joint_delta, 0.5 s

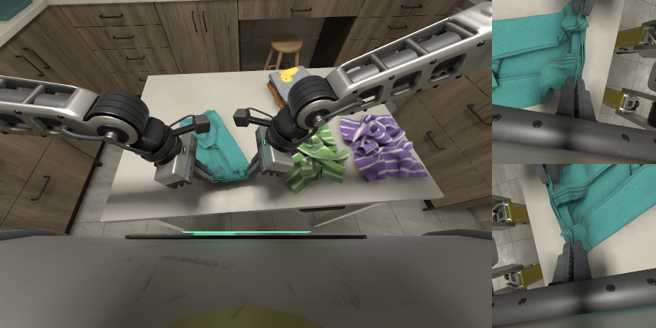R joints 102 31 -120 128 -92 41 0, 283 -16 900, -10 40 -91, 99 7 -7, 3. L joints 92 55 -113 140 -100 51 -1, 264 93 900, -4 -42 -91, -99 -6 8, 3. Torso joints 414. Base. Head 0 62. Camera 104 0 1267, 47 0 -88, 0 -100 0

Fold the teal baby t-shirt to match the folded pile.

R499487574405697581325497 L541531540489627538477499 B500500500
